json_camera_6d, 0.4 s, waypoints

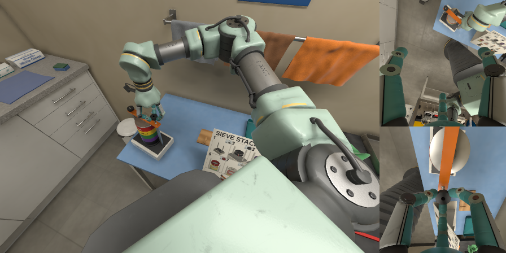R -151 -42 580, 0 61 79, 82 -46 35, 25, tips 0 -20 146, 19 10 146, -17 10 146. L -298 -215 164, 0 61 79, 85 -42 33, 142, tips 0 82 147, 71 -41 147, -71 -41 147. Base. Head -32 52. Camera 1531, 0 -61 -79
{"right": {"position": [-0.151, -0.042, 0.580], "rotation": [-0.577, -0.646, 0.499, 0.817, -0.458, 0.351], "gripper": 0.025, "thumb": [0.000, -0.020, 0.146], "index": [0.019, 0.010, 0.146], "middle": [-0.017, 0.010, 0.146]}, "left": {"position": [-0.298, -0.215, 0.164], "rotation": [-0.530, -0.671, 0.519, 0.848, -0.418, 0.326], "gripper": 0.142, "thumb": [0.000, 0.082, 0.147], "index": [0.071, -0.041, 0.147], "middle": [-0.071, -0.041, 0.147]}, "base": [0.000, 0.000, 0.000], "head": [-0.558, 0.908]}

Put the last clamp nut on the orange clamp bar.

{"right": {"position": [-0.151, -0.038, 0.586], "rotation": [-0.577, -0.647, 0.499, 0.817, -0.457, 0.352], "gripper": 0.010, "thumb": [0.000, -0.012, 0.143], "index": [0.006, 0.003, 0.140], "middle": [-0.006, 0.004, 0.141]}, "left": {"position": [-0.298, -0.215, 0.164], "rotation": [-0.530, -0.671, 0.519, 0.848, -0.418, 0.325], "gripper": 0.142, "thumb": [0.000, 0.082, 0.147], "index": [0.071, -0.041, 0.147], "middle": [-0.071, -0.041, 0.147]}, "base": [0.000, 0.000, 0.000], "head": [-0.559, 0.907]}
